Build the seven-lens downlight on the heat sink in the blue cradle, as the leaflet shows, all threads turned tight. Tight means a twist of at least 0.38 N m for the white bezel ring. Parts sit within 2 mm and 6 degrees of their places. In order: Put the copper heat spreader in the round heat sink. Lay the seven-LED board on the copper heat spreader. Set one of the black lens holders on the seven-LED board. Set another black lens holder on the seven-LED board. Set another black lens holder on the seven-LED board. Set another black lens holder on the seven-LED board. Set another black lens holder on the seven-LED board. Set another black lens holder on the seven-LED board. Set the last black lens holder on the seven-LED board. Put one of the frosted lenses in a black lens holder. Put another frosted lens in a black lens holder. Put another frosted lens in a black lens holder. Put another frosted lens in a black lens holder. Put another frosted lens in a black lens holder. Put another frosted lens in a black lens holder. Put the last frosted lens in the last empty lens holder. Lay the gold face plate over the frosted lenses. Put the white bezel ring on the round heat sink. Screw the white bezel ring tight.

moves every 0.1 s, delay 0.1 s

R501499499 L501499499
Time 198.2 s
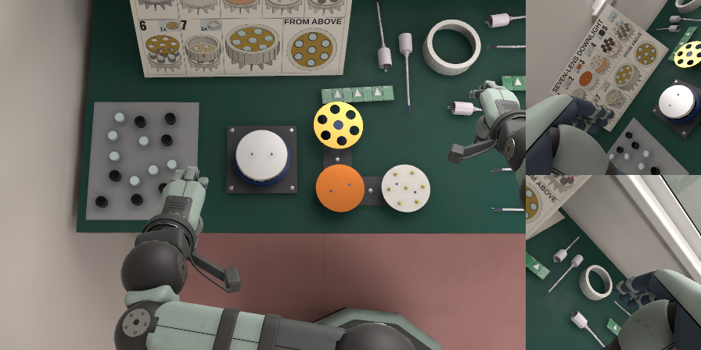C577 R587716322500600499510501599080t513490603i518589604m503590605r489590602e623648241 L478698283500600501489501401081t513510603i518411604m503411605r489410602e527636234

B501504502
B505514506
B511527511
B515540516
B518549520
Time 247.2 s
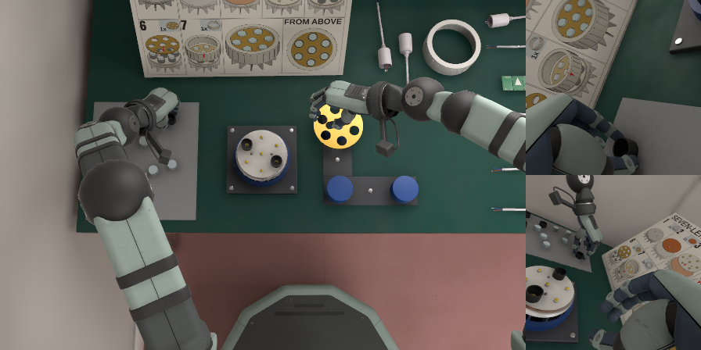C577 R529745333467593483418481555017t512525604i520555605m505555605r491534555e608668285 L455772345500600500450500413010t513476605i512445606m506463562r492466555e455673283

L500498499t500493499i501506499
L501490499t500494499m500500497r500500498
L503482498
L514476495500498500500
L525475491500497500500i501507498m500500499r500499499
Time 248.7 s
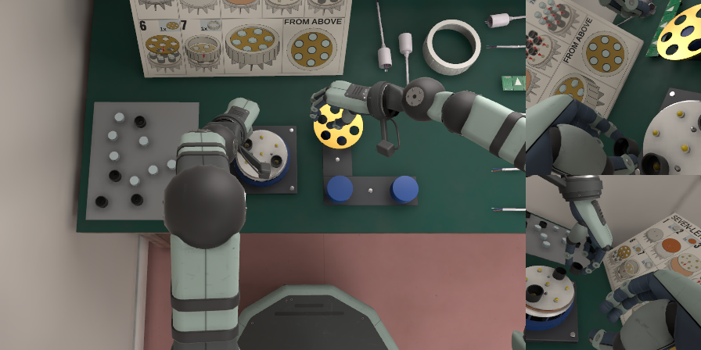C577 R529745333467593483418481555017t512525604i520555605m505555605r491534555e608668285 L498756332500600500465500406009t513476605i513445606m506463558r492465551e489647275

L510504496500499500500
L503506498
L500505499
L499503499
hold
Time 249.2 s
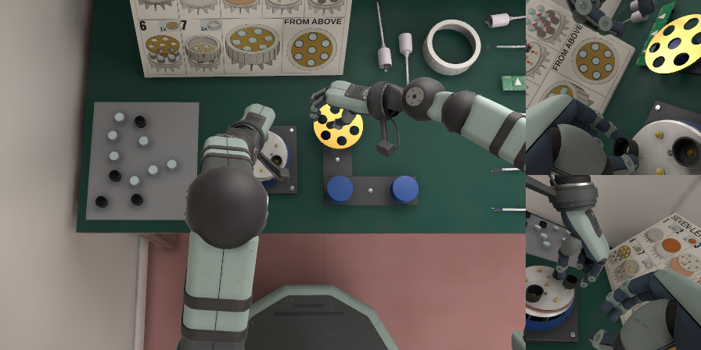C577 R529745333467593483418481555017t512525604i520555605m505555605r491534555e608668285 L502758331500600500466500406009t513476605i513445606m506463558r492465551e491649275

hold
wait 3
L499500499
hold
hold
hold
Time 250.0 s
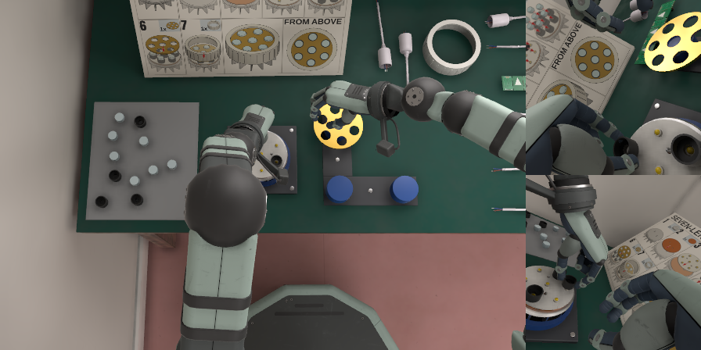C577 R529745333467593483418481555017t512525604i520555605m505555605r491534555e608668285 L501758331500600500466500406009t513476605i513445606m506463558r492465551e491649276

L500501500
L501503501
L501504500
L500504499
L500503499
L500502499
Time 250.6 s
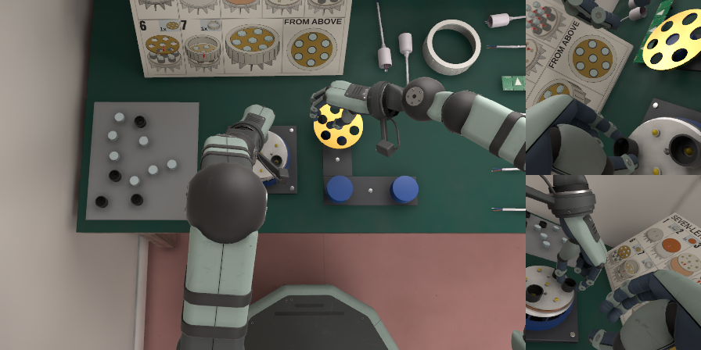C577 R529745333467593483418481555017t512525604i520555605m505555605r491534555e608668285 L502760331500600500466500406009t513476605i513445606m506463558r492465551e491651277

hold
hold
hold
Lt500497499i500503499
Lt499500500i500501500
Lt500501500i500499500
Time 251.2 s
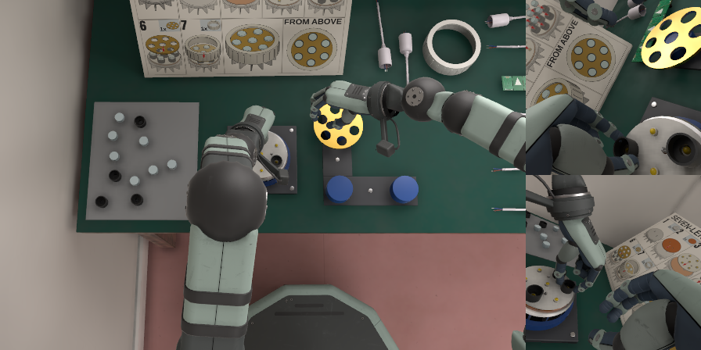C577 R529745333467593483418481555017t512525604i520555605m505555605r491534555e608668285 L502761331500600500466500406010t512477605i513445606m506463558r492465551e491651277

hold
Lt500501500i500499500
Lt500501500i500499500
Lt500504500i500495500
L500498499t500504500m500500502r500501502
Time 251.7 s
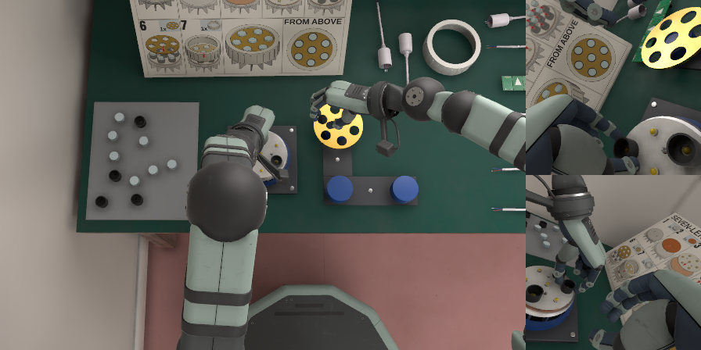C577 R529745333467593483418481555017t512525604i520555605m505555605r491534555e608668285 L502761331500600500466500406014t512479605i513442606m506463557r492465551e491651277

L500489499i500497500m500501503r500501503
L497481498t501500500i500501500m500500504r500501503
L485481492t501502500i500499500
L470487484t500502500r500500501
L458494479r500500501
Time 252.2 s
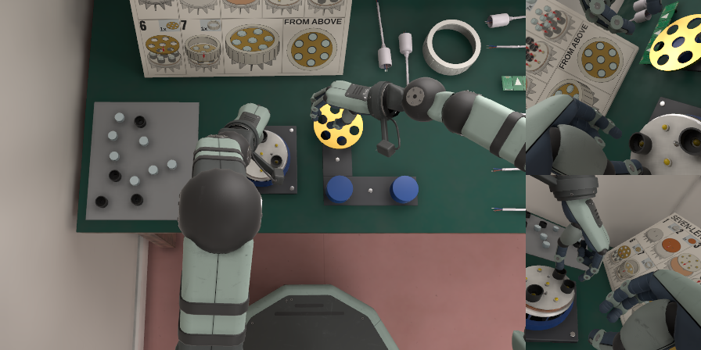C577 R529745333467593483418481555017t512525604i520555605m505555605r491534555e608668285 L496754328500600500466500406019t513482605i513439606m506463562r492466555e487645273

L451500477
L450505475
L450509475
L452511475
L452512475499501500500
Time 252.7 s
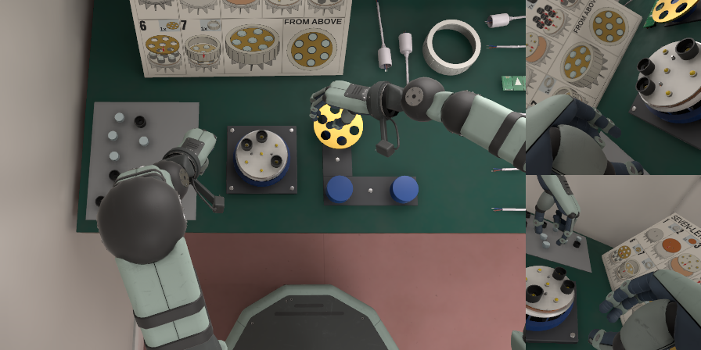C577 R529745333467593483418481555017t512525604i520555605m505555605r491534555e608668285 L470757316500600501466501406020t513483605i513438606m506463562r492466555e465645271

L452512476
L452512476
L455511477
L460510479
L469507484
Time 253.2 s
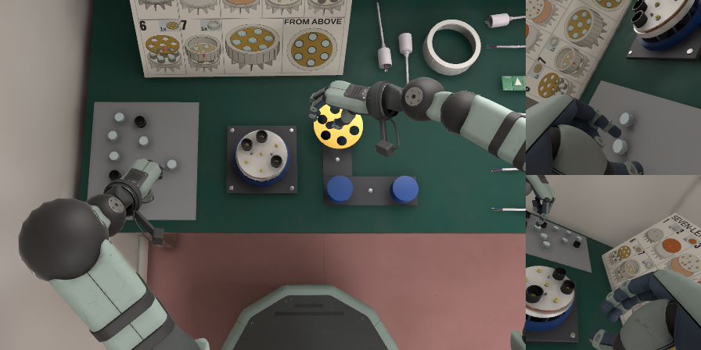C577 R529745333467593483418481555017t512525604i520555605m505555605r491534555e608668285 L446763305500600500465500406020t513483605i513438606m506463562r492466555e445652265

L480505489
L490502494
hold
hold
hold
hold
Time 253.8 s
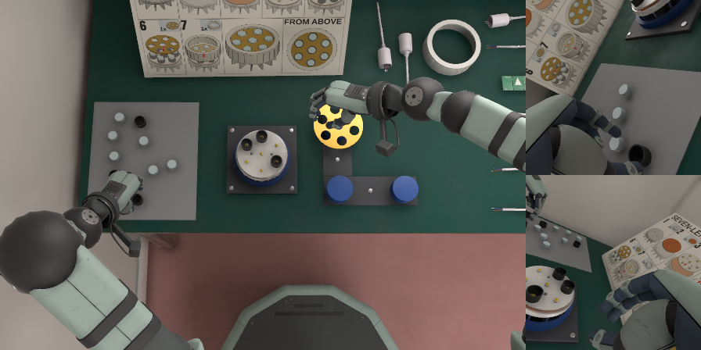C577 R529745333467593483418481555017t512525604i520555605m505555605r491534555e608668285 L440765302500600500465500406020t513483605i513438606m506463562r492466555e441653264

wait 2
L502498500
hold
L501499499
hold
L500501499
L500507499
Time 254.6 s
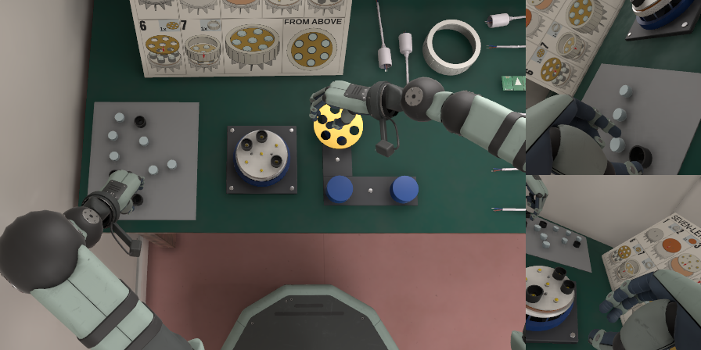C577 R529745333467593483418481555017t512525604i520555605m505555605r491534555e608668285 L440764302500600500465500406020t513483605i513438606m506463562r492466555e441653264

L499514499t500497500i500504500
L498517500t500493500i500508500
L498516500t500490500
L499509499t500494499i500508499
Lt500499499i500504499
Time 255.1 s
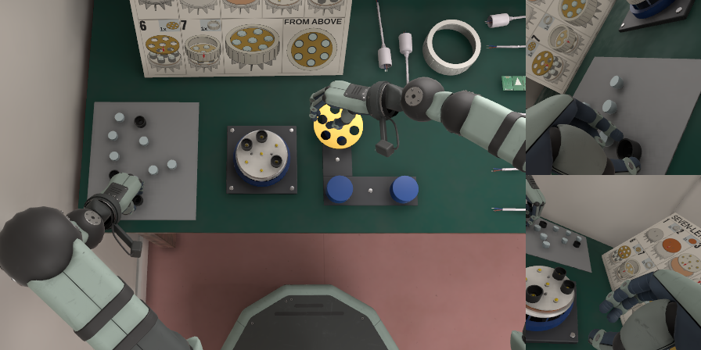C577 R529745333467593483418481555017t512525604i520555605m505555605r491534555e608668285 L439772302500600500465500406010t513477605i513444606m506463562r492466555e438660266

L501499499t500496499i501508498r500500499
Lm500500498r500500498
Li501506499m500500497r500500497
L501498499i501505499
L501489499
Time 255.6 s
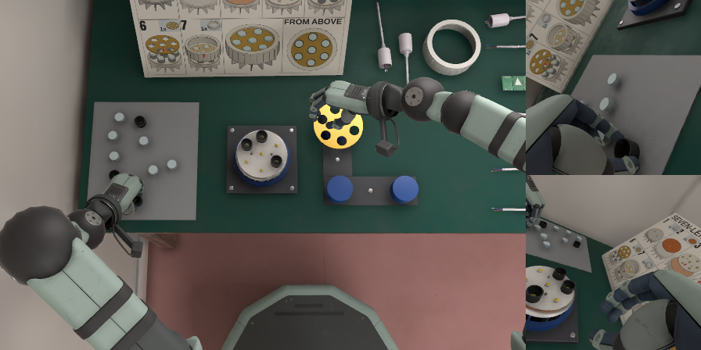C577 R529745333467593483418481555017t512525604i520555605m505555605r491534555e608668285 L439772302500600500465500406010t512478605i513447606m506463560r492466553e438660266

L504480500500501500500m500500498r500499498
L519476504500506500500
L534478509500512500500
L545481513500517500500
L551484515500519500500
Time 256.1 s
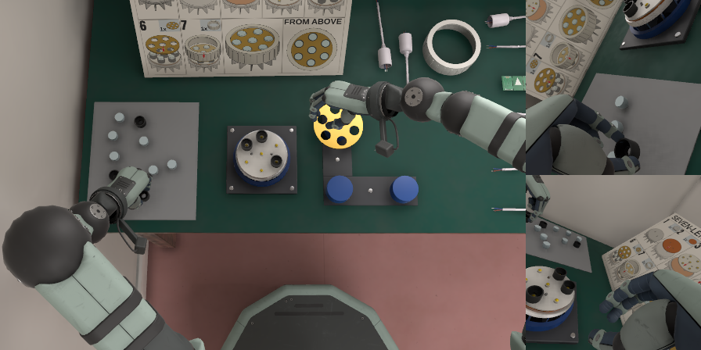C577 R529745333467593483418481555017t512525604i520555605m505555605r491534555e608668285 L449763305500600500455500411010t512478605i513447606m506463557r492465551e447651267

L553486515500519500500
L552487514500519500500
L552487514501519499500e534495511
L552488514501518499500e533497511
L550493513500514500500
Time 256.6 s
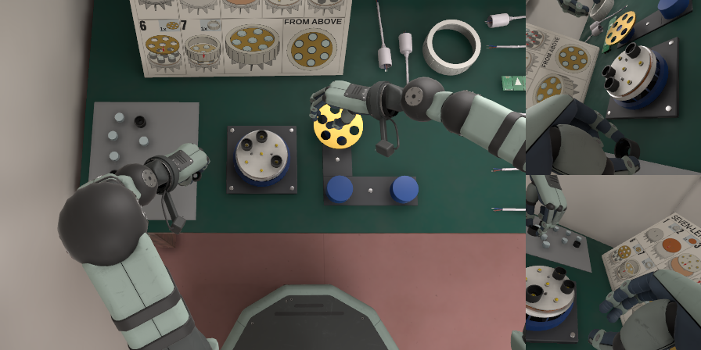C577 R529745333467593483418481555017t512525604i520555605m505555605r491534555e608668285 L476756313500600500427500432010t512478605i513447606m506463557r492465551e464647272

L545498513500510500500
L535502509500507499500
L523503506
L511504502501501500500
L504506500
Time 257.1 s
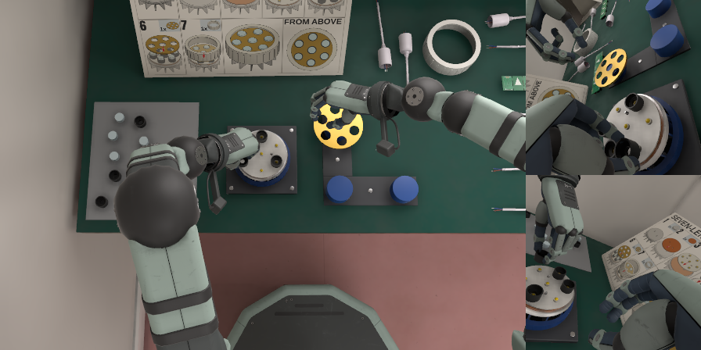C577 R529745333467593483418481555017t512525604i520555605m505555605r491534555e608668285 L494756318500600500418500443010t512478605i513447606m506463557r492465551e474649276

L501505499
L500503499
hold
Lt501494499
hold
